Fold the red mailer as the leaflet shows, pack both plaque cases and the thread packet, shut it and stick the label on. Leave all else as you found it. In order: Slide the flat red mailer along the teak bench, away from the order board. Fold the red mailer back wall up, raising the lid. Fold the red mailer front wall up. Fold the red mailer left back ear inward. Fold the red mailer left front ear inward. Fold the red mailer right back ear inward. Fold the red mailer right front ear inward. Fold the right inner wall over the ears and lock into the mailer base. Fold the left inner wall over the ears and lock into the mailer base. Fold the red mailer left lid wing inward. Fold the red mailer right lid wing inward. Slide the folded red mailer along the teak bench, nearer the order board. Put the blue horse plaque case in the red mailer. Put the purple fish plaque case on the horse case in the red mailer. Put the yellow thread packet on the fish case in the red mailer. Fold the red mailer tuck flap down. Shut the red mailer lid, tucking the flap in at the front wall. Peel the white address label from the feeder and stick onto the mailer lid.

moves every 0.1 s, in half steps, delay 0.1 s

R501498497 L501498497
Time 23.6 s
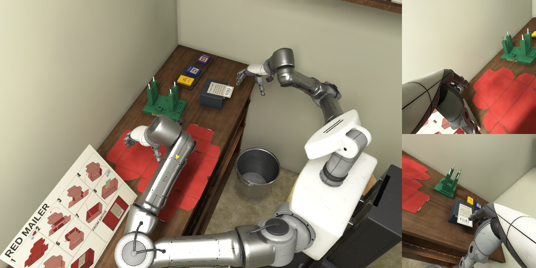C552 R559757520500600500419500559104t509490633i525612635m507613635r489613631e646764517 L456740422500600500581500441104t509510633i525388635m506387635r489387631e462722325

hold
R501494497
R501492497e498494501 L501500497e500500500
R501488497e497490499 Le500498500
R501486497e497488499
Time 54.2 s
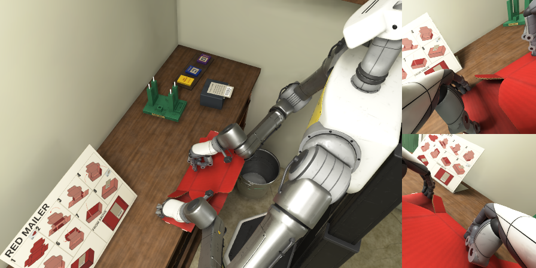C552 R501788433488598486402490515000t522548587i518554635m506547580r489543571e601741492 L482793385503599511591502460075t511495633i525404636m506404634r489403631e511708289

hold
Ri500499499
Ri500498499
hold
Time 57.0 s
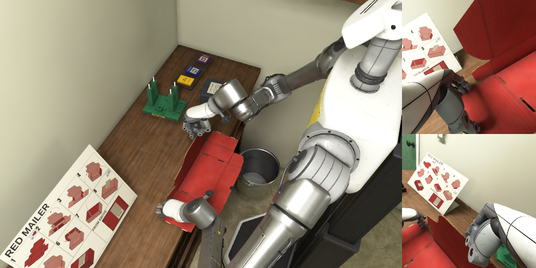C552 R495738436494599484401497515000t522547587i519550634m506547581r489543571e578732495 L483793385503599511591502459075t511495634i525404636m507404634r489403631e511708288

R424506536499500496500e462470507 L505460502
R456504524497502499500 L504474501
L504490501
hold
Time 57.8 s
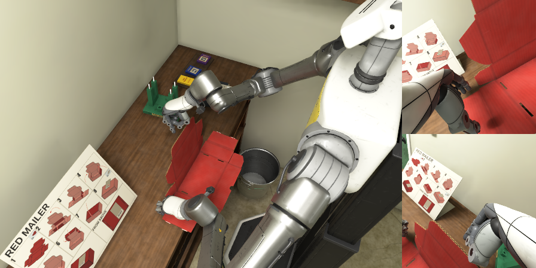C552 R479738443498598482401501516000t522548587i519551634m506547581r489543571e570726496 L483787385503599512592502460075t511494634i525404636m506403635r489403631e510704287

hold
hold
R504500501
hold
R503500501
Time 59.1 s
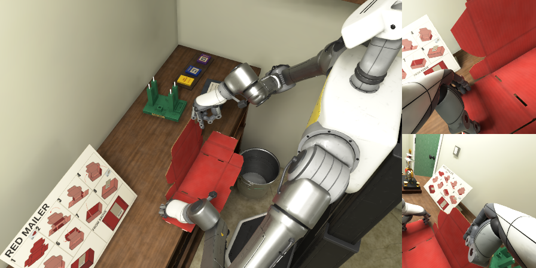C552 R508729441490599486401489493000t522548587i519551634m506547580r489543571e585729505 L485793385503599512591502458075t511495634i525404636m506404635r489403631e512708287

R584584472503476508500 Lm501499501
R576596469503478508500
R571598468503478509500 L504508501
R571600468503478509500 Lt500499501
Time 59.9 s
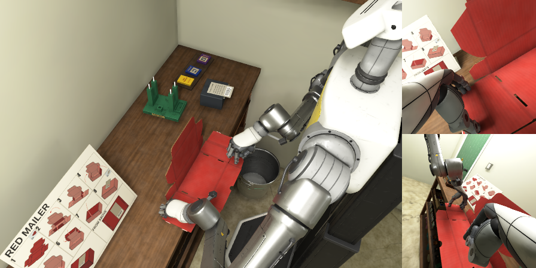C552 R539766429481597488410478462000t522548587i519551634m506547581r489543571e633736504 L485793385503599512591502458075t511495634i525404636m506404635r489403631e512708288

R548602479500484506500
R522596490499492504500 Lm501497501
R506580498
R499556503
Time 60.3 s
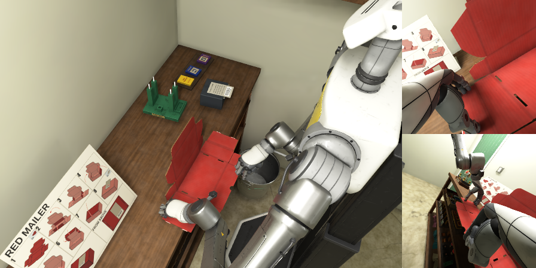C552 R548790424477597487416474452000t522548587i519551634m506547581r489543571e646736499 L485793385503599512591502458075t511495634i525404636m506404635r489403631e512708288

R493534509500498500500
R482514515500496500500
R474502522500494500500 Lm501497501
R473498525500494500500 Lt500500499
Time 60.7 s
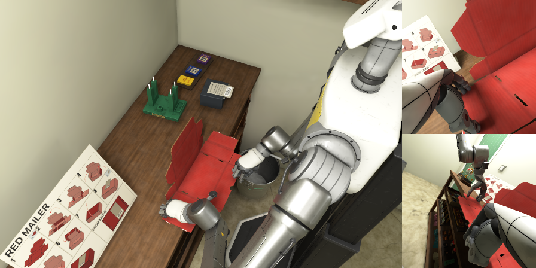C552 R546796426477597487417474450000t522548587i519551634m506547580r489543571e645737498 L485793385503599512591502458075t511495634i525404636m506404636r489403631e512708288

R483488517500494500500 L504500501
R499470504 L504484499
R506456498 L502468499m501498500
R503450501e486484526 L504456499m500501499
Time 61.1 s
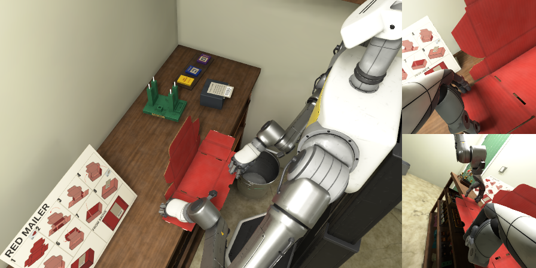C552 R543792429478597486419474447000t522547587i519551634m506547580r489543571e639735504 L485791385503599512591502458076t511494633i525404636m507401636r489403631e512707287

R498460501 L504464501m499502499
R498482501
L501496502
hold
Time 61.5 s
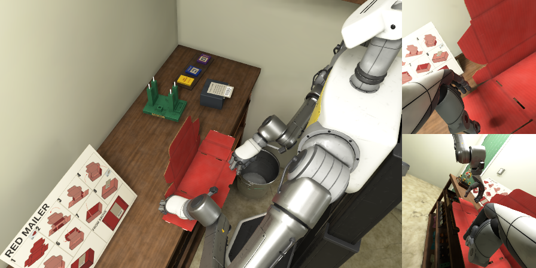C552 R542786429478597486419474447000t522547587i519551634m506547580r489543571e637732508 L486785385503599512591502458075t511495633i525404636m507403635r489403631e510704286

hold
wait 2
R503498501 L504498499
hold
R502498499
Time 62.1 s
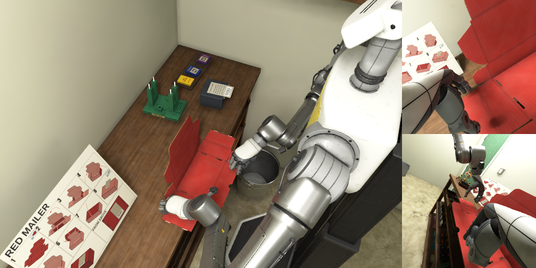C552 R542786429478597486419474447000t522547587i519551634m506547580r489543571e637732508 L486785385503599512591502458075t511495633i525404636m506403635r489403631e510704285

L503498501
hold
R494500502 L508498497t501497501m500502500r500502500
R463502509498492501500 L539498484t501493501i500503500m500505500r500505500e514498485
R427506515497484503500 L574496469t502490501i500507500m500508500r500508500e532498472
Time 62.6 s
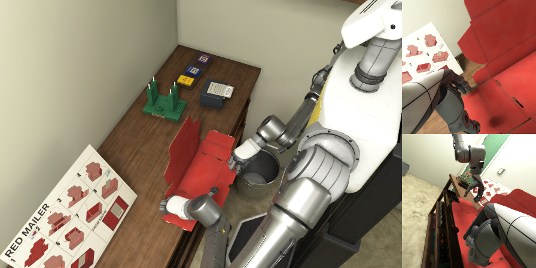C552 R541786429478596485419474447000t522547587i519551634m506547580r489543571e637732508 L487785384503599512591502458073t511493634i525404636m506404635r489404631e511704285

R411508519497480503500 L589496464t502489500i500510500m500510500r500510500e547502464
R409506520497480503500 L591496463t502491500i500510500m500511500r500511500e551504465
R410506521497482503500 L595498468502500506500t501491500i500510500m500511500r500511500e558512467
R410506521497482503500 L594500477505500513500t501491500i500510500m500511500r500511500e567524474
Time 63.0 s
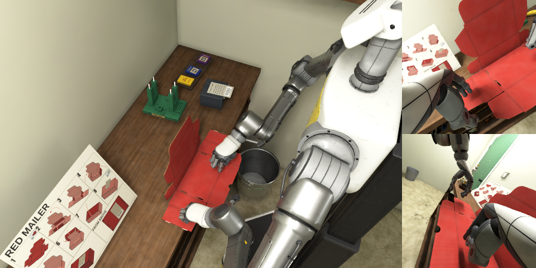C552 R524788432478596481428471438000t522547587i519551634m506547581r489543571e614727516 L503784377503599512591502458052t513482634i525414636m506414635r489415631e520704278

R421514517497482503500 L577506502509500526500t501492500i500506500m500505500r500505500e574548493
R435524515497486503500 L557512529516498539500t501497500i500506500m500505500r500505500e577568515
R464528511 L544514541518496545500t500501500i500502500m500501500e573576531
R489526506498498501500 L540514545519498546500t500494498i500506498m500504499e563572541
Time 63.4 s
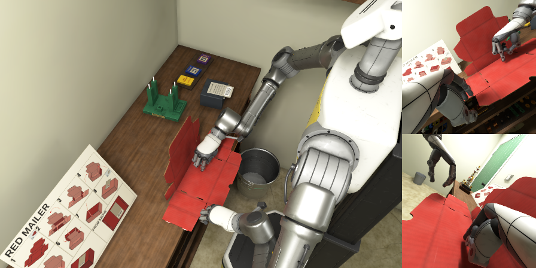C552 R505792436478595476437468429000t522547587i519551634m506547581r489543571e593720520 L519785379480596521588527460033t515473634i525424636m506425636r489425631e535713276

R503524501 L538516548517498547500t500499500i500503500m500502500e555568548
R504528501 L536518549517498547500t500496500i500503500m500501500e548566557
R503530501i499502501 L535520551518498545500t500492498i500505499m500502499e542566566
L535522556517498543500t500501500i500499500m500501500e539566575
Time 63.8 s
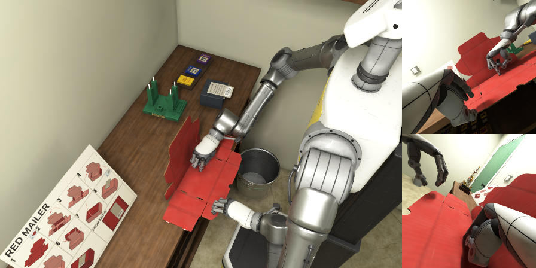C552 R505794436477594474438466430000t522547587i519550634m506547580r489543571e591720518 L526788389448579531573560468027t515470634i525428635m506427635r489427631e548728286

Ri499503501 L535528568513498531500t500503500i500498500m500500501e537562585
Ri499504501 L532532578509500518500m500499501
L518528574503500508500t500502501
L499522562
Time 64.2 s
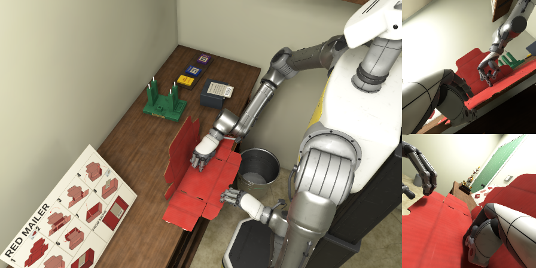C552 R505794436478594474438465430000t522547587i519549634m506547580r489543571e590720519 L533794404432563537558577475028t515471634i525428635m506427636r489427631e556741304

R503528501i499505502 L478512540
L471504519
L479500507
Ri499505502
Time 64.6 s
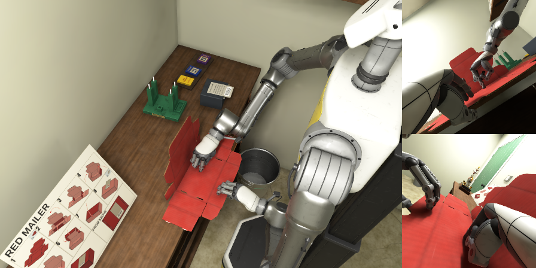C552 R505794436478594474438465430000t522547587i519550634m506547581r489543571e590720519 L529796412432564537558577475028t515472634i525428635m506427636r489427631e556745313

hold
Ri499506502
Ri499505501
hold
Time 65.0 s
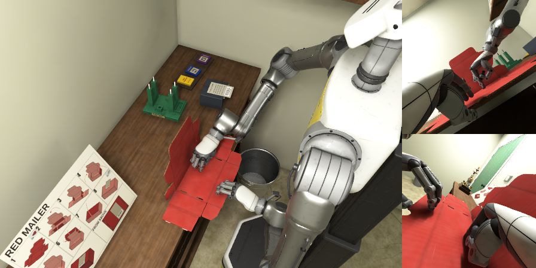C552 R505794436478594474438465430000t522548587i519551634m506547580r489543571e590720519 L529796412432564537559577474028t515472634i525428635m506427636r489427631e556745313

Ri499504501 L496500499
Ri499504502 L495500498
Ri499505502
Ri499504502 L497500499
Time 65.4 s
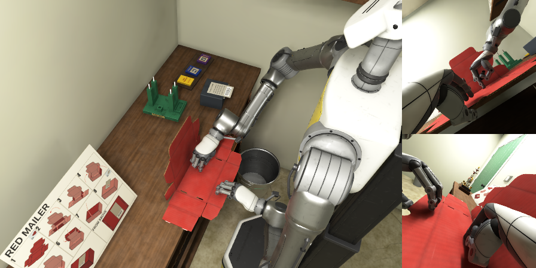C552 R505794436478594473438465430000t522548587i519551634m506547580r489543571e590720519 L528796412432564537559577474028t515472634i525428635m506427636r489427631e556745313

Ri499503501
hold
Ri499506502 L499494498
L499480498
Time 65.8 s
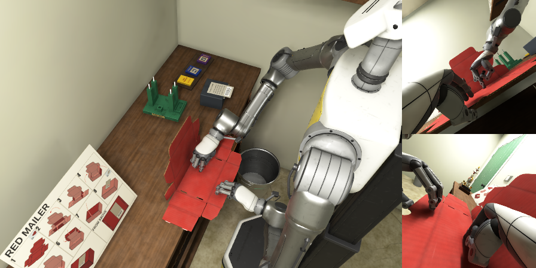C552 R505794436478594474438465430000t522547587i519550634m506547580r489543571e590720519 L528796412432564537559577474028t515472634i525428635m506427636r489427631e555745313

L499470498499500498500
Ri499507502 L497466499
L494464500
L489462504499500498500t501496499
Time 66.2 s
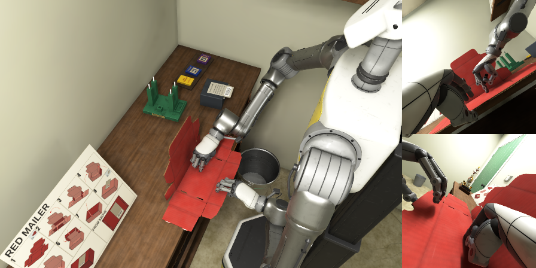C552 R505794436478594474438465430000t522547587i519551634m506547580r489543571e591720519 L528791412433565536559576474031t514475635i525428635m506427636r489427631e555744310

Ri498507502 L485464505t501493499e482494492
Ri498508502 L480466505t502491498e479494495
L474468509501500497500t502489498
L470472511t502488498
